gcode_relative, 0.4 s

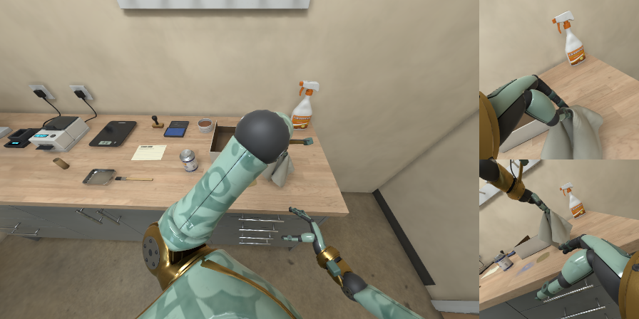R 347 83 80, -36 90 -26, 93 37 0, 81, tips 13 -10 103, 18 87 105, 3 89 105. L 517 253 168, 28 -21 -94, -65 -76 -3, 0, tips 13 -23 104, 16 -32 101, 5 -38 53. Camera 112 57 602, 44 48 -76, 73 -68 0

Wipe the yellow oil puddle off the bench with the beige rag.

T1 G91 G1 X-0.7 Y0.8 Z0.3
T2 G91 G1 X-74.1 Y44.0 Z32.8 A0.3 B0.5 C-4.3 S0.0
